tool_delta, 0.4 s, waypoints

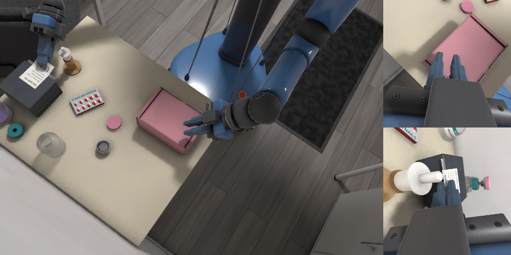R -343 812 458, -15 39 -91, -22 -91 -36, 6. L 85 778 255, -71 70 -2, -3 0 100, 16. Base. Camera 898, 11 94 31, 99 -12 0

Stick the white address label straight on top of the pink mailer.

R500499502498503501494 L500499501500500500500 B500500500
